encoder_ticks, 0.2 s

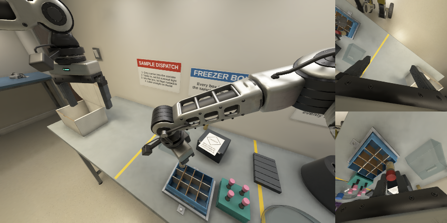R joints 107 3 -112 103 -88 84 -31, 387 -13 117, 22 -28 -93, 79 61 0, 26. L joints -28 130 42 102 125 -89 36, 402 287 312, 0 0 -100, 0 100 0, 110. Torso joints 407. Base. Camera 128 11 481, 83 10 -55, 12 -99 0
3269,2086,772,3217,1044,3003,1690,26,1731,3527,2528,3209,3474,1034,2453,110,407,0,0,2048

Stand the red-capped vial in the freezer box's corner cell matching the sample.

3248,2076,752,3213,1019,2988,1705,22,1731,3528,2528,3209,3474,1034,2453,110,407,0,0,2048
